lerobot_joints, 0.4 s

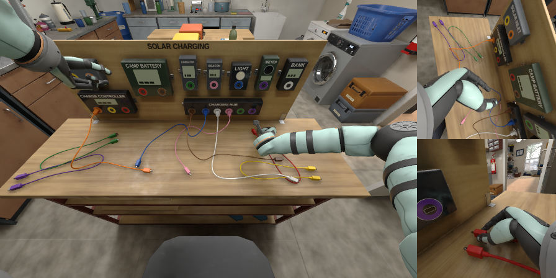R joints 80 55 -101 99 41 -89 -148, 615 -256 14, 75 24 -61, 30 -95 0, 1, tips 13 31 106, 13 51 107, 5 36 62. L joints 120 96 -88 122 -111 84 -29, 496 269 332, 71 -54 -45, 0 -64 77, 10, tips 13 -23 104, 13 -56 105, 5 -36 62. Torso joints 243. Base. Head 0 42. Camera 141 1 504, 65 0 -76, 0 -100 0
{"right_j1.pos": 79.7, "right_j2.pos": 55.1, "right_j3.pos": -101.0, "right_j4.pos": 99.3, "right_j5.pos": 41.2, "right_j6.pos": -88.8, "right_j7.pos": -147.9, "right_grip.pos": 1, "right_thumb_x.pos": 12.8, "right_thumb_y.pos": 30.5, "right_thumb_z.pos": 105.5, "right_index_x.pos": 13.1, "right_index_y.pos": 51.3, "right_index_z.pos": 106.5, "right_middle_x.pos": 5.1, "right_middle_y.pos": 36.0, "right_middle_z.pos": 62.2, "left_j1.pos": 120.2, "left_j2.pos": 96.1, "left_j3.pos": -88.4, "left_j4.pos": 121.5, "left_j5.pos": -111.0, "left_j6.pos": 84.4, "left_j7.pos": -29.5, "left_grip.pos": 13, "left_thumb_x.pos": 13.1, "left_thumb_y.pos": -23.1, "left_thumb_z.pos": 104.0, "left_index_x.pos": 12.7, "left_index_y.pos": -55.9, "left_index_z.pos": 105.3, "left_middle_x.pos": 4.9, "left_middle_y.pos": -36.4, "left_middle_z.pos": 62.2, "t1.pos": 242.9, "forward.pos": 0.0, "left.pos": 0.0, "turn_left.pos": 0.0, "pan.pos": 0.0, "tilt.pos": 42.5}

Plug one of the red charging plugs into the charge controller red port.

{"right_j1.pos": 79.9, "right_j2.pos": 57.2, "right_j3.pos": -100.9, "right_j4.pos": 103.1, "right_j5.pos": 41.8, "right_j6.pos": -90.9, "right_j7.pos": -146.9, "right_grip.pos": 1, "right_thumb_x.pos": 15.7, "right_thumb_y.pos": 59.1, "right_thumb_z.pos": 90.6, "right_index_x.pos": 18.0, "right_index_y.pos": 22.8, "right_index_z.pos": 91.8, "right_middle_x.pos": 5.1, "right_middle_y.pos": 36.2, "right_middle_z.pos": 57.8, "left_j1.pos": 120.3, "left_j2.pos": 96.1, "left_j3.pos": -88.4, "left_j4.pos": 121.6, "left_j5.pos": -111.0, "left_j6.pos": 84.5, "left_j7.pos": -29.4, "left_grip.pos": 13, "left_thumb_x.pos": 13.0, "left_thumb_y.pos": -23.2, "left_thumb_z.pos": 104.1, "left_index_x.pos": 12.9, "left_index_y.pos": -55.9, "left_index_z.pos": 105.8, "left_middle_x.pos": 4.7, "left_middle_y.pos": -36.2, "left_middle_z.pos": 62.5, "t1.pos": 242.9, "forward.pos": 0.0, "left.pos": 0.0, "turn_left.pos": 0.0, "pan.pos": 0.0, "tilt.pos": 42.4}
